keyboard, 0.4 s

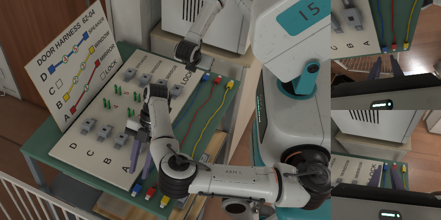R 138 1035 1132, 28 77 58, 90 0 -44, 32. L -83 1057 674, -22 87 -45, 90 0 -44, 32. Base. Camera 1144, 0 75 66, 100 0 0

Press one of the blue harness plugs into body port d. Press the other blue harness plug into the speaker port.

R> d3 f12 w5 i2 j2 x7 L> f8 s1 k1 j3 x7
